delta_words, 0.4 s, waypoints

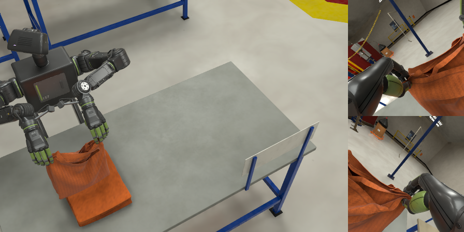R -521 1316 873, 19 92 -33, 46 -38 -80, 2, tips 13 41 122, 21 58 125, 3 58 125, -12 53 122, -28 55 109. L -342 1320 979, 17 93 -33, -42 37 83, 1, tips 19 -42 122, 21 -59 126, 4 -56 125, -13 -51 122, -28 -53 109. Base. Camera 1721, -1 77 64, 100 1 0

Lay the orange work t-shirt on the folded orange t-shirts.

R right 21 down 1 near 20 tipaway 0 close 2t504520491i499487495m501494497r500501500l500500500 L right 21 down 1 near 20 tipnear 1 close 1t499481491i499516494m501506497r500500500l500500500 B500500500
